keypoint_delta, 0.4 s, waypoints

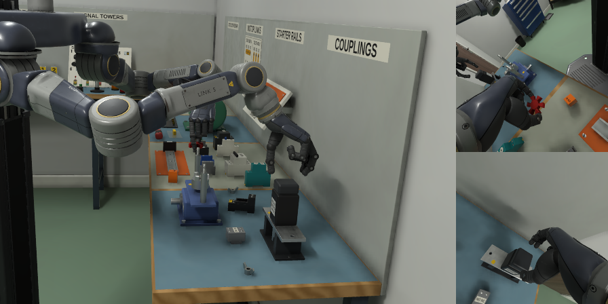R 158 335 1087, 0 100 0, 99 0 15, 62, tips 15 8 124, 24 85 125, 6 85 125, -10 40 66, -21 39 60. L -78 392 1492, 0 100 0, 15 0 99, 25, tips 15 -19 124, 15 -74 125, 6 -45 63, -10 -42 57, -22 -42 51. Base. Camera 529, 1 27 96, 100 -5 0

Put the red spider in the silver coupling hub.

R500499499495500500504501501t500500500i500501500r500500500l501500501 L510440430495500486505500514t501483497i502517497m500500501r500499499l501501501 B500499500
